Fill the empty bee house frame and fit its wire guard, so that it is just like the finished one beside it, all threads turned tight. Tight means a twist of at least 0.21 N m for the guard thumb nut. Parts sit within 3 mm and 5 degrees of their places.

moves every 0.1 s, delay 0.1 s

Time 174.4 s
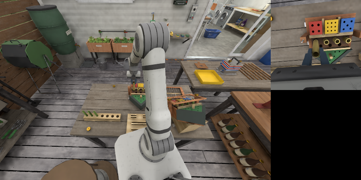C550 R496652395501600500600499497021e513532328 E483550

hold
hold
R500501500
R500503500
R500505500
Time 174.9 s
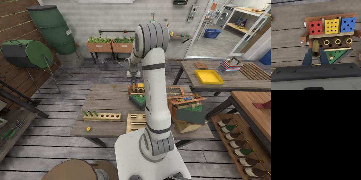C550 R496653395501600500600499497021e512532328 E483550

R500508500
R500513500
R500518500
R500523500
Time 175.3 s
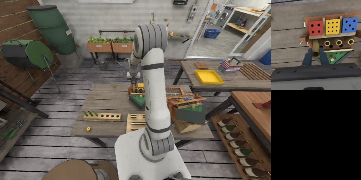C550 R496656395500600500600500497021e512533330 E483550

R500526500
R500528500
R500527500
R500521500
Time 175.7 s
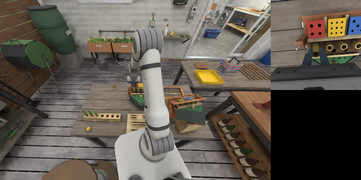C550 R496667395500600500600500497021e510538336 E483550

R500514500
R501506499
hold
R500500500
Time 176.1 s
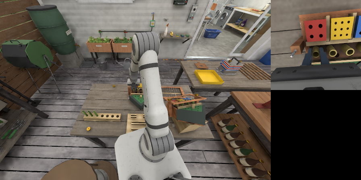C550 R496673395500600500600500497021e510542340 E483550

hold
R500500500500500500510
R500500500500500500508
hold
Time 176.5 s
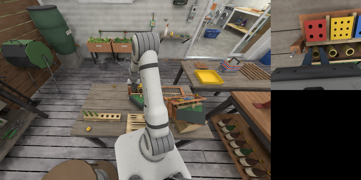C550 R496673395501600500600499497021e510542340 E483550

hold
R500498500
R500492500
R500484500
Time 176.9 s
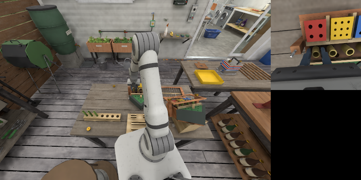C550 R496673395501600500600499497029e510542340 E483550

R499473498
R496465496
R487470489
R477480482
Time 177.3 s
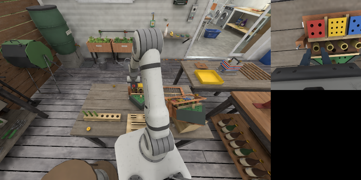C550 R496663395501600500600499497029e511536334 E483550

R467492475
R460500471
R457504468
R457504467
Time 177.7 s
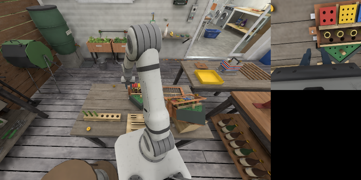C550 R483658385501600500600499497029e505532326 E483550

R458504467
R458504468500500501500
R458504468
R458504467
